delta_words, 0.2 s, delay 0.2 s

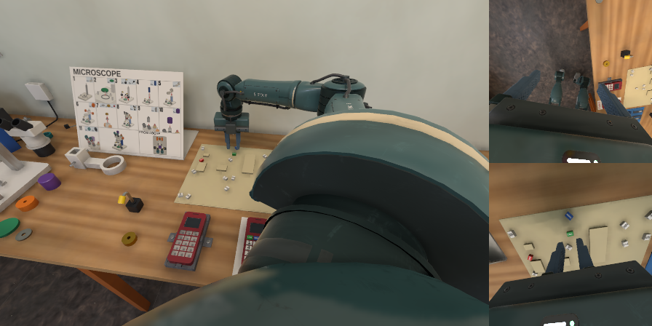R -40 450 575, 0 100 -1, 100 0 -5, 23. L -423 166 77, 0 100 0, 55 0 84, 110. Base. Head -57 43. Camera 1286, 0 68 73, 100 0 0

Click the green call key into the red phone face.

R right 1 down 19 away 7 tipaway 1 L right 0 B500500500 E500500
